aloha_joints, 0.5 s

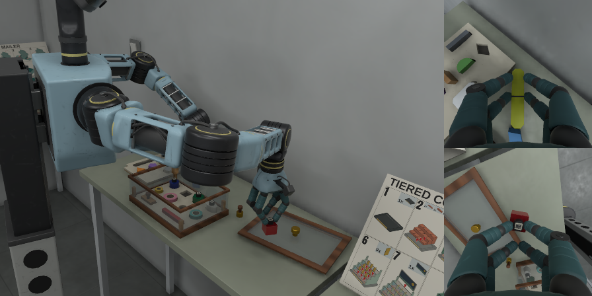R joints 99 73 -110 110 -92 79 39, 434 -338 139, 0 -1 -100, -100 4 0, 14, tips 18 -14 131, 19 16 131, -19 8 128, -19 -8 129. L joints 87 27 -114 98 -123 87 46, 501 183 69, 31 45 -84, 83 -56 1, 15, tips 19 16 131, 19 -16 131, -19 -18 132, -19 17 132. Torso joints 747. Base. Camera -111 -1037 704, 46 80 -40, 88 -48 4
[1.511, 0.477, -1.998, 1.714, -2.141, 1.516, 0.795, 0.14, 0.019, 0.016, 0.131, 0.019, -0.016, 0.131, -0.019, -0.018, 0.132, -0.019, 0.017, 0.132, 1.732, 1.276, -1.922, 1.924, -1.605, 1.371, 0.687, 0.13, 0.018, -0.014, 0.131, 0.019, 0.016, 0.131, -0.019, 0.008, 0.128, -0.019, -0.008, 0.129, 0.747, 0.000, 0.000, 0.000]

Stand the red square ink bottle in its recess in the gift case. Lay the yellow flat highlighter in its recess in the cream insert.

[1.472, 0.536, -1.891, 1.654, -1.883, 1.754, 1.240, 0.14, 0.019, 0.016, 0.131, 0.019, -0.016, 0.131, -0.019, -0.013, 0.130, -0.019, 0.012, 0.130, 1.807, 1.054, -1.913, 2.096, -1.544, 1.394, 0.362, 0.00, 0.018, -0.009, 0.129, 0.019, 0.007, 0.128, -0.019, 0.007, 0.128, -0.019, -0.008, 0.129, 0.745, 0.000, 0.000, 0.000]
